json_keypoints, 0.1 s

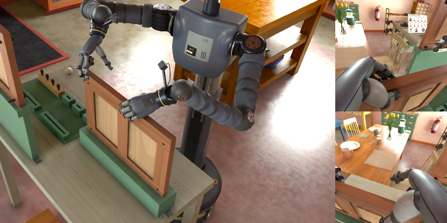R 554 -210 429, 15 49 -86, 97 -25 3, 96, tips 15 -11 123, 23 103 125, 6 104 125, -10 40 68, -21 38 61. L 599 -40 380, -20 -68 -70, -94 33 -6, 18, tips 17 -31 124, 22 -65 126, 5 -63 125, -13 -62 122, -26 -60 109. Base. Camera 1399 510 1194, -69 -33 -65, -51 86 10
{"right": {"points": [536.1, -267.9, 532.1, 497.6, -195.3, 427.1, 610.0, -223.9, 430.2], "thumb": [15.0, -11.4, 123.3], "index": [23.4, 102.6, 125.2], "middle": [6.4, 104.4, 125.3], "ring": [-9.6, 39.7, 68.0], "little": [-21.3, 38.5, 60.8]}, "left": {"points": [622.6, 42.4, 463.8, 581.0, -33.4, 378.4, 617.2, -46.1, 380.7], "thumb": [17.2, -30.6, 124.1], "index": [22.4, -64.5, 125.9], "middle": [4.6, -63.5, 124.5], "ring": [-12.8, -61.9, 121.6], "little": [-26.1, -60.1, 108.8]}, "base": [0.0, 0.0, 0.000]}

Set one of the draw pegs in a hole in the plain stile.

{"right": {"points": [532.3, -287.8, 539.0, 504.7, -219.8, 433.1, 594.6, -246.2, 434.2], "thumb": [15.0, 3.6, 124.3], "index": [23.4, 89.5, 125.7], "middle": [6.3, 91.7, 125.3], "ring": [-9.5, 39.7, 66.4], "little": [-20.8, 39.1, 59.5]}, "left": {"points": [623.3, 41.7, 461.9, 588.7, -36.4, 376.8, 610.9, -44.1, 378.1], "thumb": [19.3, -63.6, 109.1], "index": [20.6, -45.9, 119.5], "middle": [4.7, -55.1, 120.8], "ring": [-11.9, -57.1, 119.6], "little": [-26.1, -58.4, 108.9]}}
